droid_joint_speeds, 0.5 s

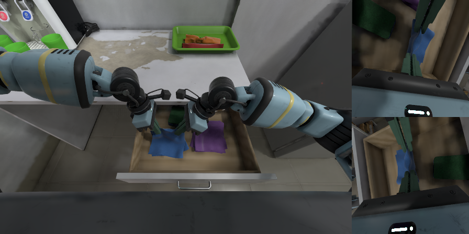R joints 101 34 -77 111 -91 66 -16, 440 -9 79, -15 56 -82, 98 0 -18, 3. L joints 135 32 -114 111 -75 56 -18, 445 68 77, -16 -30 -94, -99 0 17, 3. Torso joints 243. Base. Head 0 57. Camera 232 0 501, 54 0 -84, 0 -100 0

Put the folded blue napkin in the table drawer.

[-0.04, 0.01, -0.04, 0.00, -0.19, -0.09, -0.04, 0.96, -0.02, -0.01, -0.06, 0.02, -0.24, -0.12, 0.09, 0.96, 0.000, 0.000, 0.000, 0.000, 0.00, 0.00]
